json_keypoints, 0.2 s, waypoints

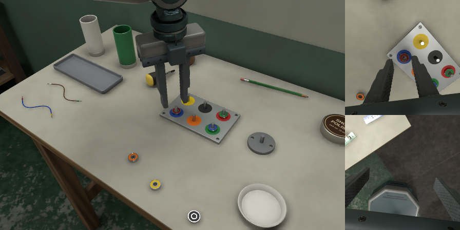R 711 3 1017, 0 0 -100, 0 -100 0, 128. L 551 667 854, 0 0 -100, 100 9 0, 36. Camera 453 177 1293, 13 70 -70, 97 -23 -5
{"right": {"points": [710.8, 3.4, 1136.8, 710.7, 77.2, 1016.7, 710.6, -70.8, 1017.0]}, "left": {"points": [551.1, 666.9, 973.9, 578.9, 669.1, 853.9, 523.2, 664.2, 854.0]}}

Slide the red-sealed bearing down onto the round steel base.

{"right": {"points": [711.0, 3.4, 1136.6, 711.0, 77.3, 1016.5, 710.9, -70.7, 1016.7]}, "left": {"points": [554.6, 668.0, 951.4, 582.6, 670.3, 831.5, 526.9, 665.3, 831.4]}}
